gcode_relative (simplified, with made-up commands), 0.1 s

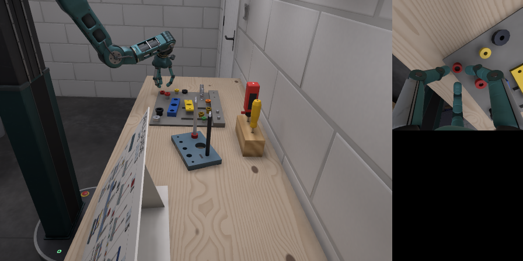R 400 293 64, 0 0 -100, 42 -91 0, 36, tips 0 -26 152, 22 13 152, -23 13 152. Base. Camera 499 -1008 547, 6 86 -51, 100 -4 4

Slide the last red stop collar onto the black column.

G91 G1 X-1.2 Y-0.7 Z-6.0 A0.0 B0.0 C0.0 S35.8
